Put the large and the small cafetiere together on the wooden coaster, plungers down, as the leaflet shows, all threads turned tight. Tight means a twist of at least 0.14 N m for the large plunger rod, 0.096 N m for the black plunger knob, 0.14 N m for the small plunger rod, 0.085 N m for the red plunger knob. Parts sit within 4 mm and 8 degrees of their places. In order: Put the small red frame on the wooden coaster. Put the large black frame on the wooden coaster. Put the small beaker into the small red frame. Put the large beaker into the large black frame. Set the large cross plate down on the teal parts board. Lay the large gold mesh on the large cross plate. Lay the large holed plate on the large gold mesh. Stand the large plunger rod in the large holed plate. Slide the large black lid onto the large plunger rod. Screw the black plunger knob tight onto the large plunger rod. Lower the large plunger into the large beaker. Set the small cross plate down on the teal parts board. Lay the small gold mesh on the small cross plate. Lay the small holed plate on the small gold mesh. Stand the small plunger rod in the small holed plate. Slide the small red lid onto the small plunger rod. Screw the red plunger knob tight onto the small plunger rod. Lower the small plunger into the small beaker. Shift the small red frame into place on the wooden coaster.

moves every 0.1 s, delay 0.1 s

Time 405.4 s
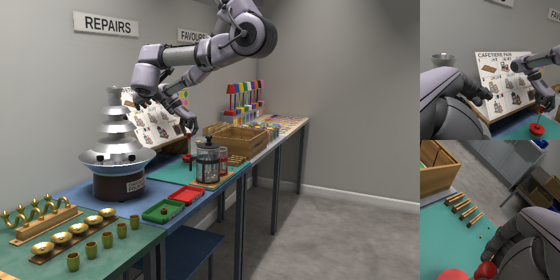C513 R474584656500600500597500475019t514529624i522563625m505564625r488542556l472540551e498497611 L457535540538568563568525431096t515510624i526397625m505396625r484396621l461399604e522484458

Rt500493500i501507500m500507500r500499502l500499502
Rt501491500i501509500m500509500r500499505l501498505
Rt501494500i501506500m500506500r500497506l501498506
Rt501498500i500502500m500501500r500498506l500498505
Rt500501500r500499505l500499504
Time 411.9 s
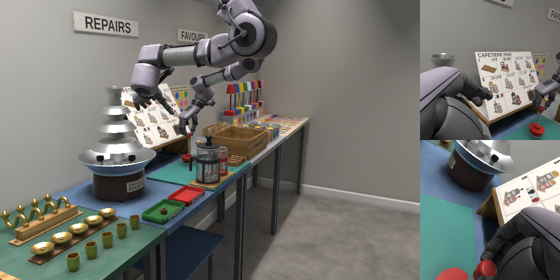C513 R474584656501600500411501454014t514532623i522562625m505561624r488542556l472539552e543496623 L456535540538568563568525431096t515510624i526397625m505396625r484396621l461399604e522484458

R502505497501550501500
R502505498501548500500
R502505498500545500500
R502505498501542500500
R502505498501540500500
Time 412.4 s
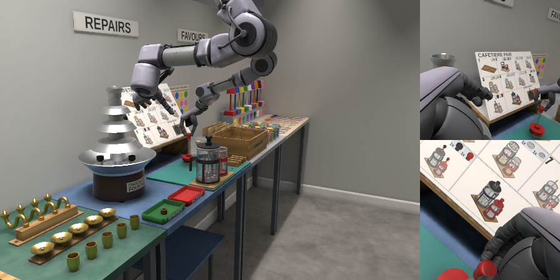C513 R474584656500600499408500540014t514532623i522562625m505561624r488542556l472539551e553499604 L456535540538568563568525431096t515510624i526397625m505396625r484396621l461399604e522484458

R501505497501539500500
R501505498500541500500
R501505498500545499500
R501505498500549499500
R501505498501551499500
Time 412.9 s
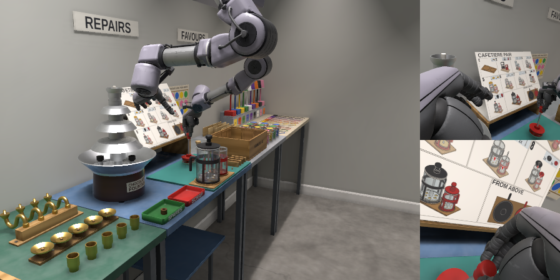C513 R474584656500600499463501593014t514532623i522562625m505561625r488542556l472539551e545503590 L457535540538568563568525431096t515510624i526397625m505396625r484396621l461399604e522484458

R502505499501552499500t508539480l500501500
R502505499500553499500
R502505498500551499500
R501505497500552499500
R501504497499548499500
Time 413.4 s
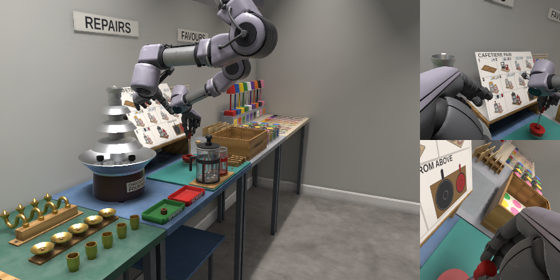C513 R474584656499600501554500584014t514532623i522561625m505561625r488542556l472540551e524505589 L457535540538568563568525431096t515510624i526397625m505396625r484396621l461399604e522484458

R501502498499540499500
R501500500499528499500t506529488i499485495m500485494
R500500500499515499500t502509498i500496499m500495499
R500500500500505499500t499500500i500501500m500501500
Rt499499500
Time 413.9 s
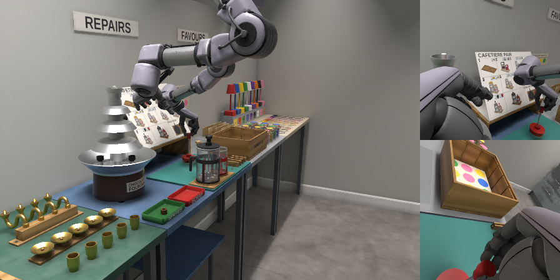C513 R474584656500600500589500545016t514530624i522562625m505561625r488542556l472540551e510503597 L457535540538568563568525431096t515510624i526397625m505396625r484396621l461399604e522484458

Rm500501499
Rt500500499i500501499
Rt500498500i500503500m500503500
Rt500493500i501508500m500508500r500499503l500499503
Rt501493500i501509500m500510500r500498506l501498505
Rt501495500i500505500m500506500r500497507l501498506
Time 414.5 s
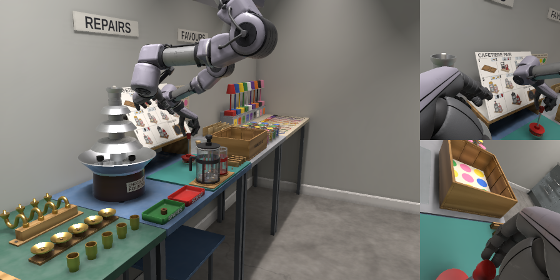C513 R474584656500600500589500545028t514525624i522569625m505568625r488542557l472540553e509503597 L457535540538568563568525431096t515510624i526397625m505396625r484396621l461399604e522484458

R500500500500495500500t501499500m500501500r500499506l500498505
R500500500500475500500i500499501r500500504
R501501499499456500500r500500503l500500502
R502501499500447500500l500500501
R500500500500445501500r500500501
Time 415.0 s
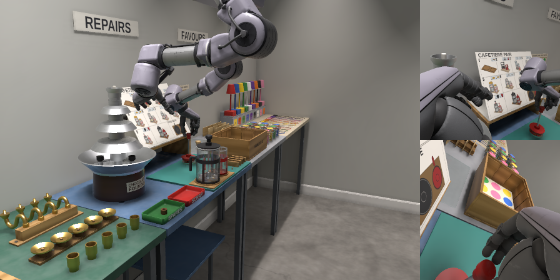C513 R474584655501600499561500579033t515522624i523571626m505571625r489540565l473538559e517504592 L457535540538568562568525431096t515510624i526397625m505396625r484396621l461399604e522484458

R499500500500445501500
R500500500500444501500
R500500499500446501500
R500499500500446501500
R500499500500450501500
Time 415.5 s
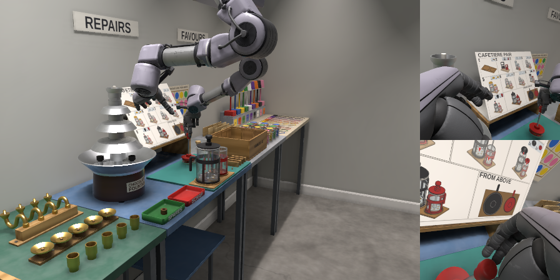C513 R474585655501600499465501594033t515523624i523571626m505571625r489540566l473537559e541503588 L457535540538568562568525431096t515510624i526397625m505396625r484396621l461399604e522484458

R500499501500456502500
R500499501500459501500
R500499501500460501500
R500500500499459501500
R500499500499457500500
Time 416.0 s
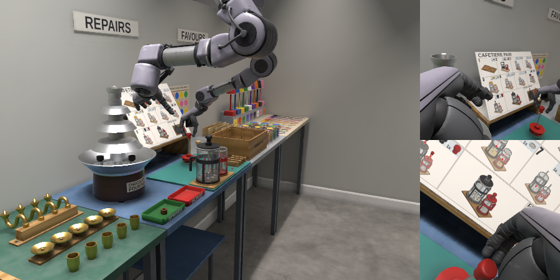C513 R474585655501600501408500539033t515523624i523571626m505571625r489540566l473537559e552500599 L457535540538568563568525431096t515510624i526397625m505396625r484396621l461399604e522484458

R499498500499454500500
R498498500499451501500
R499499501499448501500
R499499501498446500500
R499498500498445500500
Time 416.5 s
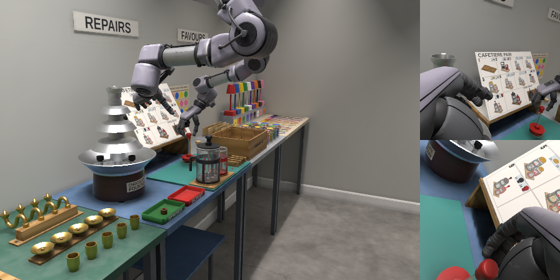C513 R475585656501600502412501452033t515523624i523571626m505571625r489540566l473537559e548497619 L457535540538568563568525431096t515510624i526397625m505396625r484396621l461399604e522484458

R498498500499445500500
R499499500499445500500
R498498500498454499500
R499498499499477499500
R500499499500493499500
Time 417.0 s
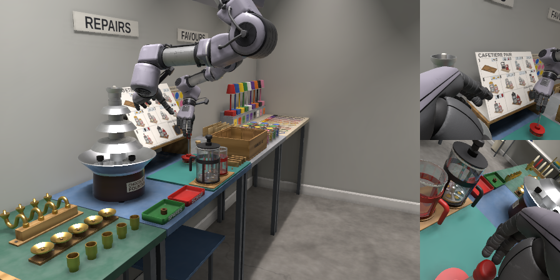C513 R474584656499600500483500401033t515523624i523571626m505571625r489540566l473537559e520496627 L456535540538568563568525431096t515510624i526397625m505396625r484396621l461399604e522484458

hold
hold
hold
R500501499
Ri500497500
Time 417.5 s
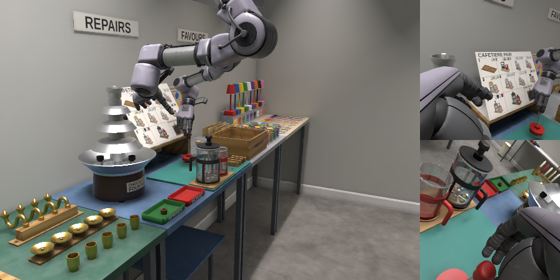C513 R474584655500600500485500401033t515523624i523571626m505571625r489540566l473537559e518496627 L457535540538568563568525431096t515510624i526397625m505396625r484396621l461399604e522484458

R500501500t500504501i499494500m500496501
hold
Ri499494499m500496500
Rt500505500i499494500m500494500
Rt500506500i499495500m500494500
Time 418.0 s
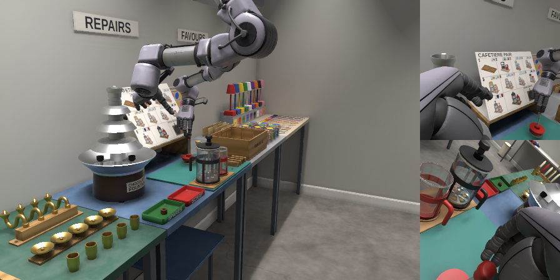C513 R474584655500600500485500401024t515526625i522564625m505567625r489540566l473537559e518496627 L457535540538568563568525431096t515510624i526397625m505396625r484396621l461399604e522484458

Rt500506500i500495500m500495500
Rt500500499i500500499m500494500
Rt501511497i499494498m500495498
Rt503528489i499486495m500489494r500500497l500500498
Rt505541481i498480492m500484490
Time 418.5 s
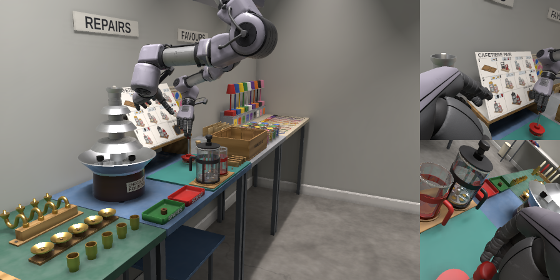C513 R474584655500600500485500401018t515528625i522561625m505561626r489540566l473537559e518496627 L457535540538568563568525431096t515510624i526397625m505396625r484396621l461399604e522484458

Rt504533487i499484494m500486493r500500497l500500497
R499498500r500500497
R500491500i499483494r500500497l500500498
R500480500m500485493l500500498
R501465501r500500497l500500498
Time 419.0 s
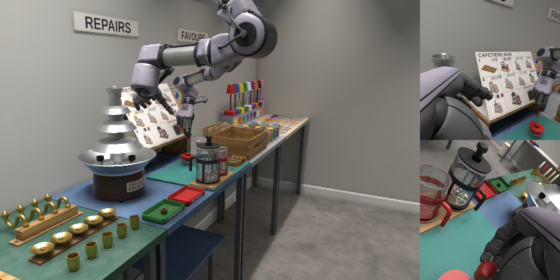C513 R474582655500600500485500401015t514531624i522561625m505561625r489540561l473538556e519496627 L456535540538568563568525431096t515510624i526397625m505396625r484396621l461399604e522484458

R500452501t505533486i499482493m500484492l500500498
R500446500t506537483i498480492m500482491r500501497l500501498
R500446500t506540479i498478490m500480489l500501498
R500446500t507542478i498477490m500479489
R500451501r500501499l500501499
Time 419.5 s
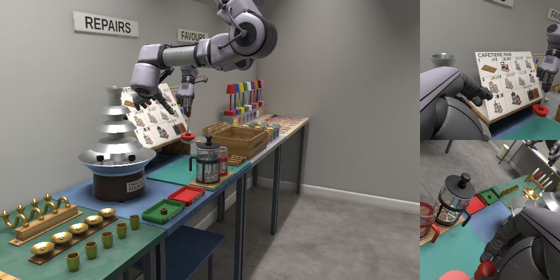C513 R474555655500600501485501401015t514531624i522561626m505561625r488541557l473538553e535494631 L457535540538568563568525431096t515510624i526397625m505396625r484396621l461399604e522484458

R500468500l500501499
hold
Rr500501499l500501499
hold
hold
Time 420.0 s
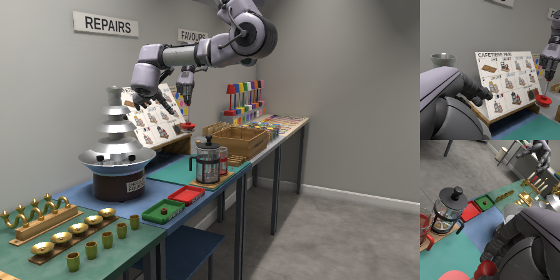C513 R474544655500600500485500401015t514531624i522561626m505561625r488542556l472540551e541490636 L457535540538568563568525431096t515510624i526397625m505396625r484396621l461399604e522484458

hold
R500500501
hold
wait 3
B497500500
B490501500
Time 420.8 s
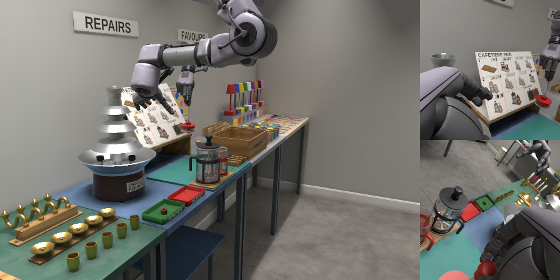C513 R474545655500600500485500401015t514531624i522561626m505561625r488543556l472540551e541489637 L457535540538568563568525431096t515510624i526397625m505396625r484396621l461399604e522484458

R501500500 B479503500
B468504500
B457505500
B450505500
B442506500
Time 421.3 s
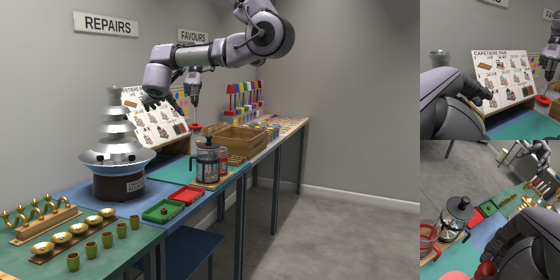C513 R485545648500600500485500401015t514531624i522561626m505561625r488543556l472540551e552489629 L467535532538568562568525431096t515510624i526397625m505396625r484395621l461399604e533484451

B438507500
B435508499
B435508499
B434508500
B437507500
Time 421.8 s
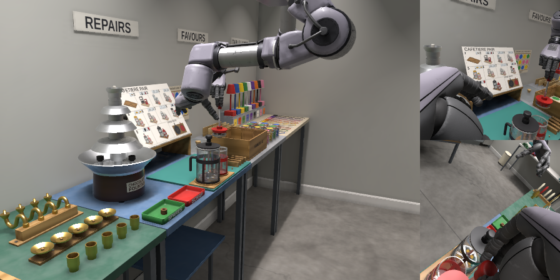C513 R514544630500600500485500401015t514531624i522561626m505561625r488543556l472540551e580489611 L496535514538568562568525431096t515510624i526397625m505396625r484395621l461399604e561484432

B442506500
B449505500
B456505500
B466504500
B476503500
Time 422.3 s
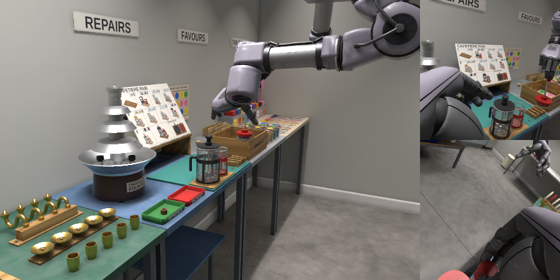C513 R540545613500600500485500401015t514531624i522561626m505561625r488543556l472540551e606489595 L522535497538568562568525431096t515510624i526397625m505396625r484396621l461399604e587484416

B488502500
hold
hold
hold
hold
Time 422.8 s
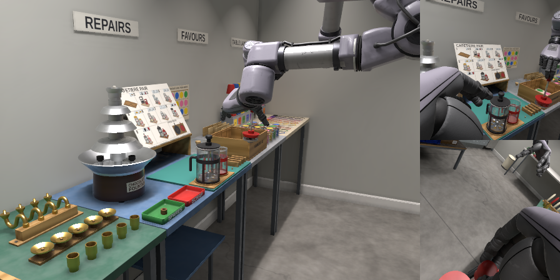C513 R544545610500600500485500401015t514531624i522561626m505561625r488543556l472540551e611489591 L526535494538568563568525431096t515510624i526397625m505396625r484396621l461399604e592484412

hold
hold
hold
hold
Rt508541479i498476489m500478488
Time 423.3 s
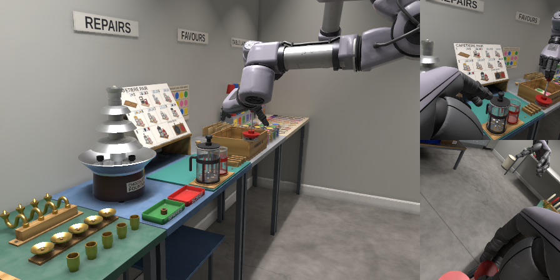C513 R545545610500600500485500401015t514531624i522561626m505561625r488543556l472540551e611489591 L527535494538568562568525431096t515510624i526397625m505396625r484396621l461399604e592484412

hold
R493493495499501501500 L494499506502501493500i500499500m500501500r500501500
R481482486496503502500 L483499515504503479500
R472473480494505503500 L472497521505505470500t500499500i500501500m500502500r500502500l500501501
R470470479494505503500 L468494521503505467500
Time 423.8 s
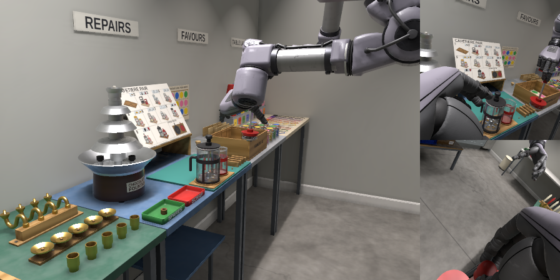C513 R541541607499600498483498401015t516531624i522561626m505561625r488543556l472540551e610490591 L524535497549560563570517430096t515510624i526397625m505396625r484396621l461399604e586489414

R473469478493504502500 L468493519501505466500t500497501m500501500r500502500
R474469478493504502500 L468492517500505467500t500499500m500501500l500501500
R474469477493504503500 L468490517498504467500t500499500i500501500m500502500l500501501
R475469477493504503500 L470490516497504467500r500501500
R475468477492503503500 L472490517496504466500t500499500m500501500r500502500l500499500
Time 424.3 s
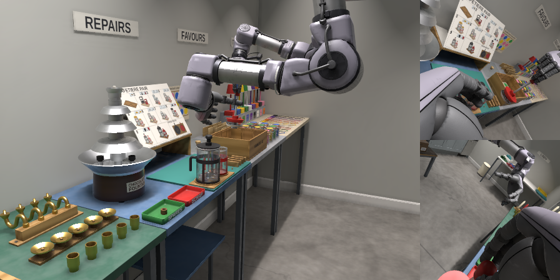C513 R526525595493599487476485404015t516531624i522561626m505561625r488543556l472540551e602491590 L508529507580518558560475424094t515507624i526399625m505398625r484398621l461401605e557502424

R474468478493503503500 L473490517495504467500i500501500m500501500l500501501
R474468478493503503500 L474490518495504466500t500497501r500502500l500499500
R475469478492503503500 L475490518495504467500t500493502i500503501m500502501l500502501
R476468478492504504500 L476490518495505468500t500499500i500501500m500501500r500502500
R476468479492504504500 L477490518496505468500t500493501i500504501m500502500l500502501
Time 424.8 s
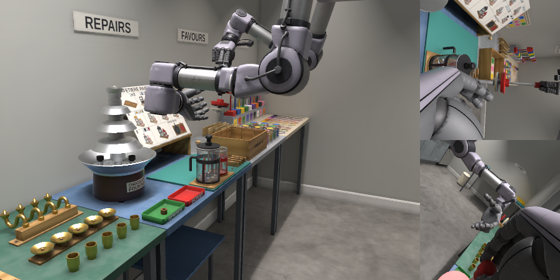C513 R511507582487596474471471409015t516531624i522561626m505561625r488543556l472540551e591493587 L494522517580470552525439425089t515505625i525401626m505400625r485401621l461402605e535504438

R476467478492504503500 L477490518496506467500t500503499i500499500m500500499
R475467478491503503500 L477489517495507467500t500501500i500499500m500501500l500501501
R476467479491503504500t505541479m500480488 L477488517495508468500t500494500i500504500m500502500r500502500l500502501
R477468479491504504500 L478487517495508469500t500501499i500499499l500501500
R477467478490504503500 L477486516495509468500t500499499i500502499m500503500r500502500l500502501
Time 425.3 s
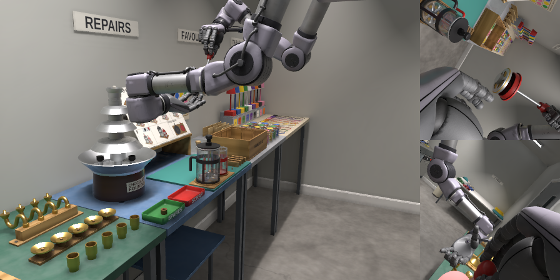C513 R498489570478590462468456416015t516531624i522561626m505561625r488543556l472540551e579493583 L481515527555432548475432431085t515502625i525402626m505402625r485402621l462404606e517499451

R478466479490503503500 L477485514495510469500t500499500i500501500
R479465479490503503500 L482487511497509476500t500488501i500507501m500505500
R480465479489503503500 L492494506499504488500t500501500i500501500m500501500
R485473483491502502500 Lm500499500
R494487492 Lm500498500
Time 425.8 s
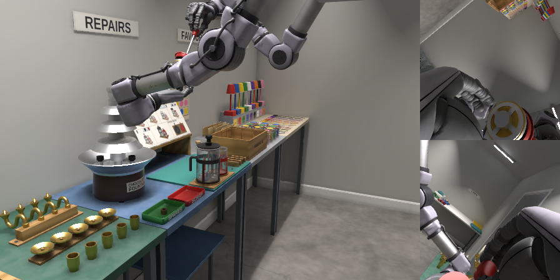C513 R485470558471580448465440428015t515531624i522561625m505561625r488543556l472540551e565492576 L470507533526416547437448442072t516495625i525408626m505407625r485404621l462406607e504492460

hold
hold
hold
hold
hold
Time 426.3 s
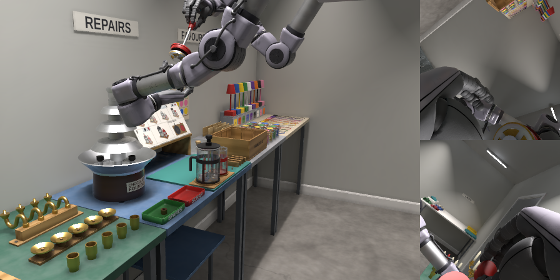C513 R483467556470578445465438430015t515531624i522561625m505561625r488543556l472540551e563492574 L470508533526416547437448442081t515502625i525405625m505405625r485404621l462406607e504492460

hold
hold
hold
L499491501498501502500
L498483503496502504500
L499482505
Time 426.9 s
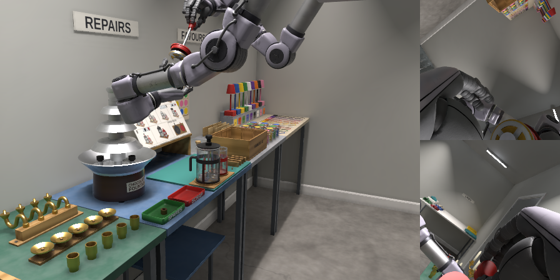C513 R484467556470578445465438430015t515531624i522561625m505561625r488543556l472540551e563492574 L470505534528417549438446444081t515502625i525405625m505405625r485404621l462406607e505493460

L501483507499501502500
L504485508
L504487508
L503493505
L501497502
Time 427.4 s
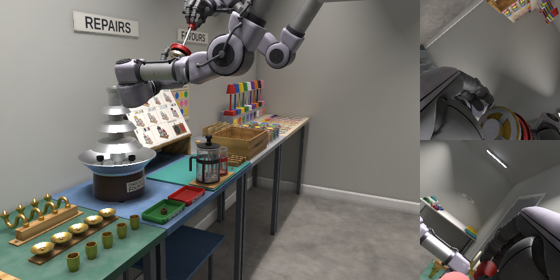C513 R484467556470578445465438430015t515531624i522561625m505561625r488543556l472540551e563492574 L472497537531419550438443446081t515502625i525405625m505405625r485404621l462406607e509495459

hold
Lt500499500i500502500m500502500r500503500l500501501
Lt500495500i500505500m500505500r501506500l501504502
Lt500492500i499508500m500509500r501509500l502507502
Lt500490500i499510500m500510500r501510500l502509502
Lt500489500i499511500m500511500r501511500l502509500
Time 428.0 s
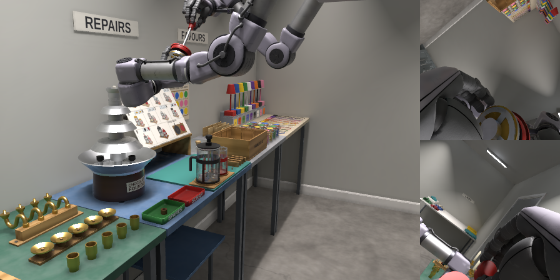C513 R484467556470578445465438430015t515531624i522561625m505561625r488543556l472540551e563492574 L472497538531419550438443446072t515497625i524410625m505410625r485410621l463411609e510495459

Lt500489500i499511500m500511500r501511500l502507499
Lt499500500i500500499m500499500r500504500l500502498
Lt500491500i500503500m500500499r500501500
Lt501481499i500506500m500502499
Lt502476497i499511499m500506499
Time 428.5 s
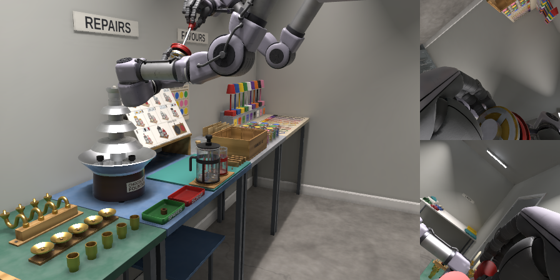C513 R483467556470578445466438430015t515531624i522561625m505561625r488543556l472540551e563492574 L472497538531419550438443446062t515493625i524416625m505416625r486421621l465421609e510495459

Li499512499m500507499
Lt502478497i499515499m500510499r500502500l501503500
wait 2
L500501500504488507500
L500500500508476515500
R500500500499500500500 L501501499510471518500
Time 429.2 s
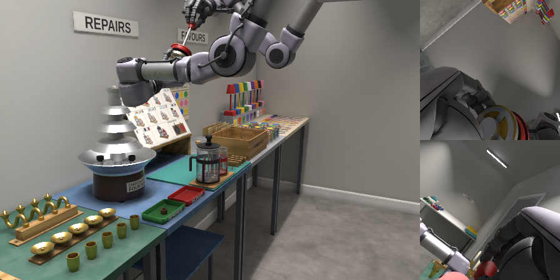C513 R483467556470578445466438430015t514531624i522561625m505561625r488543556l472540551e563492574 L471497538531419550445442440058t515489625i524416626m505416625r487423621l466423609e512496458

L499500499511470518500
L500500499511471518500
Rt511540480m500477487 L500500499510471518500
L500500500511470519500
L500501500510473517500
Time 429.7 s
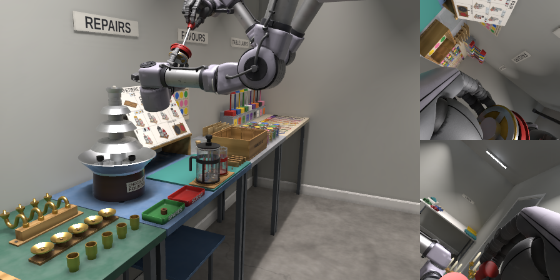C513 R483467556470578445466437430014t509532624i522560625m505562625r488543556l472540551e563492574 L472497538531419550505449414058t516490625i524416626m505416626r487423621l466423609e528503451

Rt513540480 L500501500506482510500
L500501500502493503500
Rt514540480 Lt499478497
hold
hold
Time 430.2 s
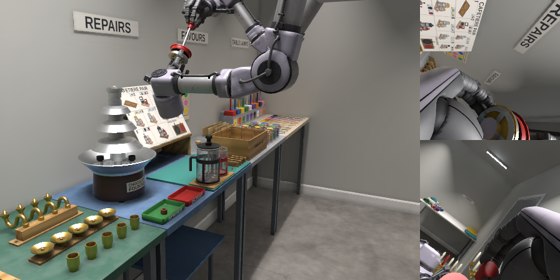C513 R483467556470578445466437430014t510531624i522560625m505562625r488543556l472540551e563492574 L472497538531419550535460415058t517490625i524416626m505416626r487423621l466423609e534504451

Rt514541479
L500500499501498502500
L500500500504490507500
L500500500506483510500
L501500500504488507500
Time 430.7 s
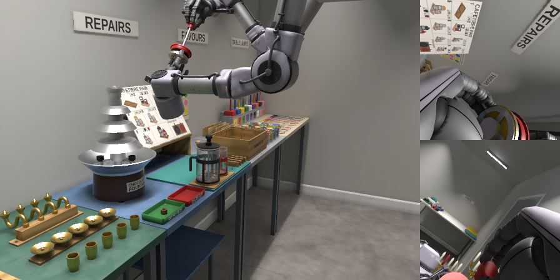C513 R483467556470578445466437430015t512531624i522560625m505562625r488543556l472540551e563492574 L471497537531419550541464416058t516490625i524417626m505416626r487423621l466423609e535504451

L500499500501495503500
R500499500
hold
L500500500501498501500
L500500500503493505500
